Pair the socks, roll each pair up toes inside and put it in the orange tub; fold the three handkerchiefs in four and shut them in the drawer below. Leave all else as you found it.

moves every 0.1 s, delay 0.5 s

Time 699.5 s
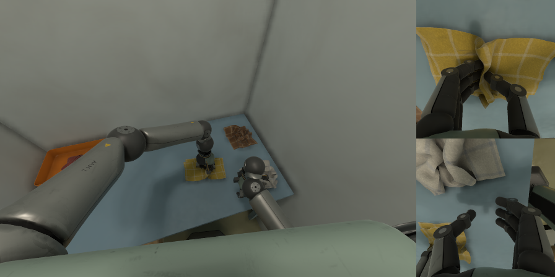C553 R544689317498600501515502401037t500472645i523526646m500526646r477526646e576639236 L498696349500600500401500488000t500505642i523490645m500487645r477490645e446588312 E494553

L495500497t500509502i500492502m500493502r500492502
L495500497t500505501
L494500498500500499500t500506501i500490502m500490502r500489502
L494501498500500498500t500503500i500492501m500492501r500492502
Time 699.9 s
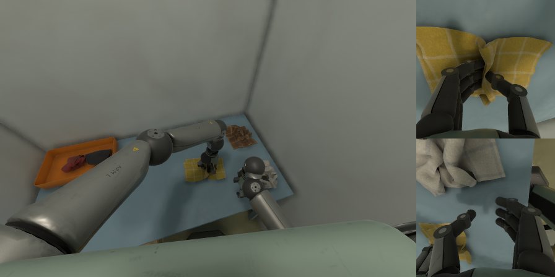C553 R543689317498600501515502401037t500472645i523526646m500526646r477526646e575639236 L498695349479598497403478488004t500510643i523489645m500488645r477489645e465588309 E494553

L495501498501500497500t500505500i500490501m500489501r500489501
L496501498501500497500i500490501m500490501r500489501
L498501498500500498500m500491501
L499501498r500492501
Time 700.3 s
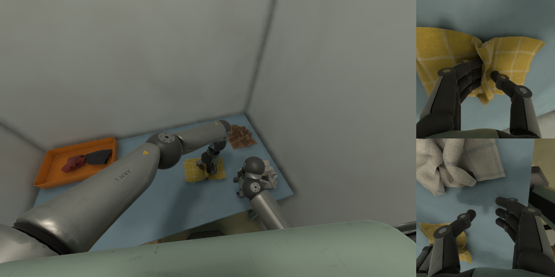C553 R543689317498600501515502401037t500472645i523526646m500526646r477526646e576639236 L497694348474597497404474488017t500519645i523484646m500484646r477484646e472588307 E494553

Li500495500r500494501
Lm500496501r500496501
Li500497500m500497500
Li500499501m500498501
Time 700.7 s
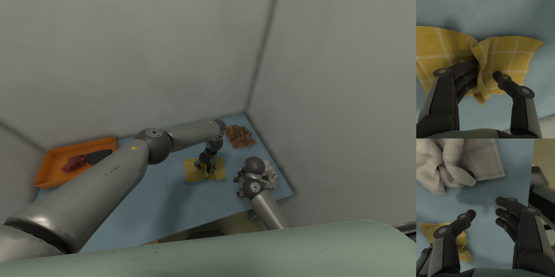C553 R544689317498600501515502401037t500472645i523526646m500526646r477526646e576639236 L496694348478598497403478488029t500523645i523476647m500476646r477476646e464587310 E494553

Li500500501r500498502
Li500501501m500499501
L500502499500500497500m500500501r500499502
L500504499501500491500i500501501r500499501
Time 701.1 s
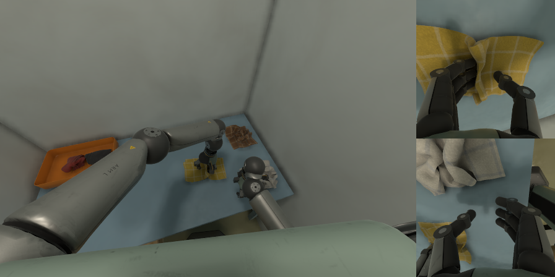C553 R544689317498600501515502401037t500472645i523526646m500526646r477526646e576639236 L496694348479598497403479488032t500524645i523473647m500474647r477474646e463587310 E494553

L499504499502500487500i500501501m500500501
L497503499502500487500i500501500
L497503499501500489500
L498502499501500491500m500499500
L499502499501500493500r500497500
hold
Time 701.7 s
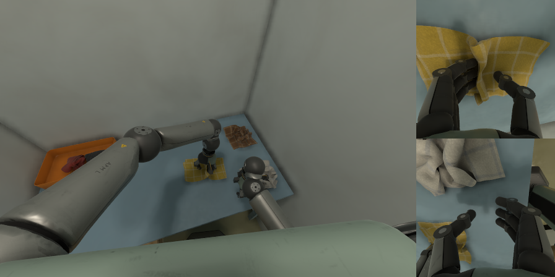C553 R543689317497600501515502401037t500472645i523526646m500526646r477526646e575639236 L496694348487599498402487488030t500524645i523476647m500476647r477478647e457587311 E494553

Lt500498499i500502499m500502499r500503499
L502503499500500499500t500494499i500504499m500505499r500506499
L503502499t500490497i500506498m500507498r500508498
L503502498500500498500t500489497i500506499m500507498r500508498
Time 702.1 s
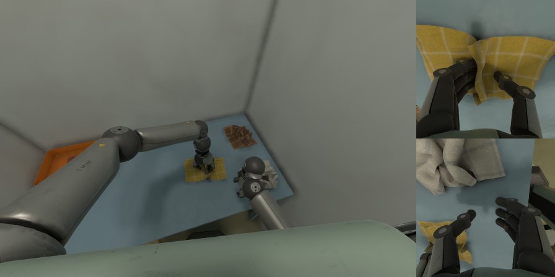C553 R544689317498600501515502401037t500472645i523526646m500526646r477526646e576639236 L496695348503600500401503488031t500524645i523477647m500476647r477475648e442588312 E494553

L503501498t500490497i500505499
L502501499m500504499r500504499
L502501499t500495499i500503500m500504500r500504500
L502501499501500499500i500503500
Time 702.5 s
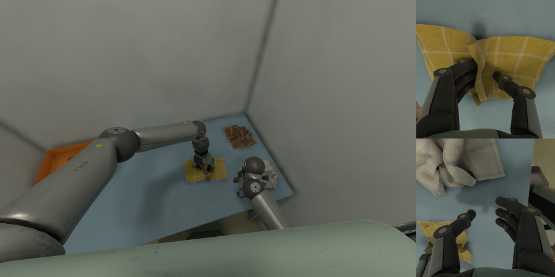C553 R544689317498600501515502401037t500472645i523526646m500526646r477526646e576639236 L496695348504600500401504488026t500522644i523479646m500478646r477478647e440589312 E494553

L502501499t500497500i500503500m500503500r500503500
L501501499500500498500t500497500i500503500m500503500r500503500
L502502499t500497500
L502502499500500499500t500497500i500502500m500503500r500502500
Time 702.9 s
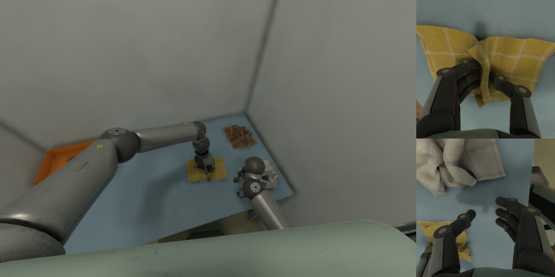C553 R544689317498600501515502401037t500472645i523526646m500526646r477526646e576639236 L498696348506600500401506488010t500511641i523484645m500484645r477484645e440589311 E494553

L502502499t500497500i500502500r500502500
L503502499t500496499i500502500m500503500r500502500
L503502499r500502500
Lt500496499i500502500m500504499r500502500
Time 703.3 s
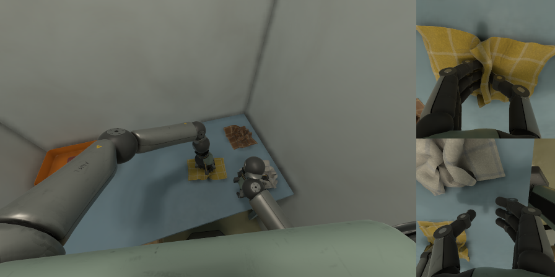C553 R544689317498600501515502401037t500472645i523526646m500526646r477526646e576639236 L498696348507600501401507488004t500509641i523488645m500487645r477488645e439590311 E494553

Lr500502500
Lt500496499
Li500502500
Lm500504499r500502499
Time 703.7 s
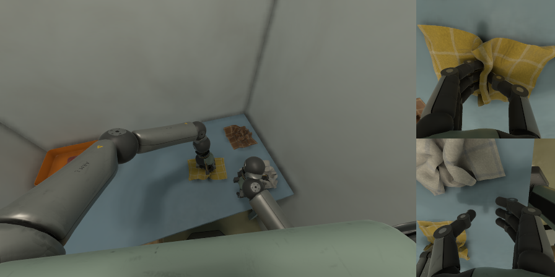C553 R544689317498600501515502401037t500472645i523526646m500526646r477526646e576639236 L500696349508600501401508488002t500508641i523490645m500488645r477490645e440590311 E494553

Lt500495498
Li500502499m500505499
Lr500502500
L500498499
L500496499
L499492499500500501500
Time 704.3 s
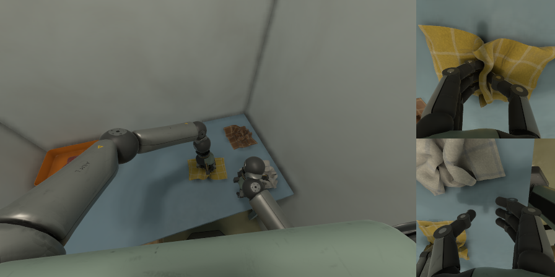C553 R544689317498600501515502401037t500472645i523526646m500526646r477526646e576639236 L500696349508600501401508488001t500508642i523491645m500488645r477491645e440590311 E494553

L499487499500500502500
L500483499500500503500
L500482498500500503500
L500481498500500503500
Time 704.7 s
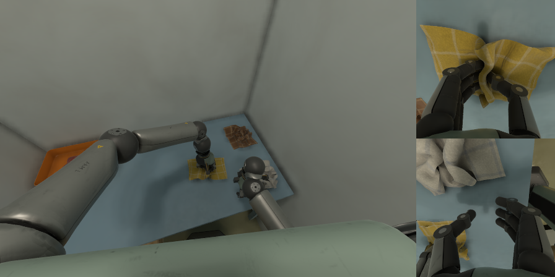C553 R544689317498600501515502401037t500472645i523526646m500526646r477526646e576639236 L500695349508600501401508488001t500507642i523492645m500488646r477492645e440590311 E494553

L499482499499500503500
L499481499499500503500
L499482499500500503500
L499482498500500503500e505486505
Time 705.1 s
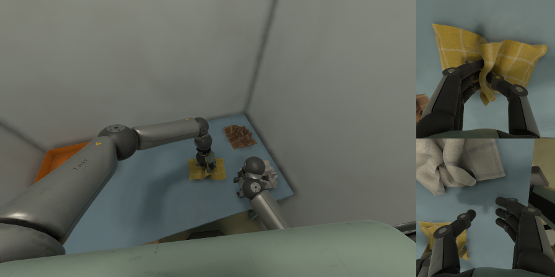C553 R544689317498600501515502401037t500472645i523526646m500526646r477526646e576639236 L500690348505600501401505488001t500507642i523493645m500488646r477493645e440587312 E494553

L499481498499500503500e507481506
L499481498499500503500e508480506
L499482498500500503500e506479505
L498482497500500503500e506478505
